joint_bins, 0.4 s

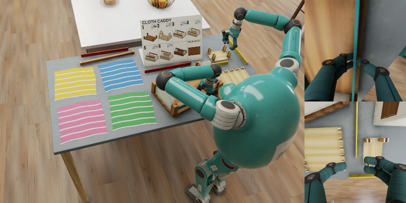R joints 80 82 -64 102 100 -90 59, 443 -339 1027, 2 3 -100, 94 -34 0, 36, tips 0 -27 130, 12 26 131, -12 26 131. L joints 87 33 -81 124 77 -90 104, 298 26 905, 12 8 -99, -99 10 -11, 0, tips 0 8 145, 12 -9 146, -12 -8 146. Torso joints 489. Base. Camera -293 929 2090, 48 -42 -77, -62 -79 5

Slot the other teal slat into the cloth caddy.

128 128 128 128 128 128 128 73 128 128 128 128 128 128 128 128 128 126 128 126 127 126 129 127 0 128 128 128 128 128 128 128 128 128 128 128 128 128
